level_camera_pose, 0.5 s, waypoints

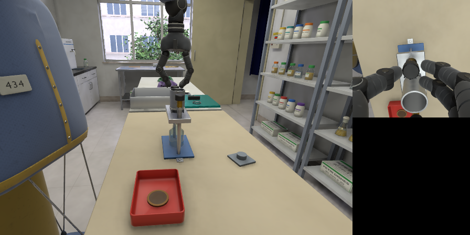R -2 122 735, 0 100 0, 100 0 -3, 29, tips 0 -27 176, 15 25 178, -15 25 178. Base. Camera 368, 1 34 94, 100 -2 0
R500530434500600500600500497029t500500500i500500500m500500500 B500500500

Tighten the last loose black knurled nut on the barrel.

R499532434500600500599500487009t500509498i500491498m500492499
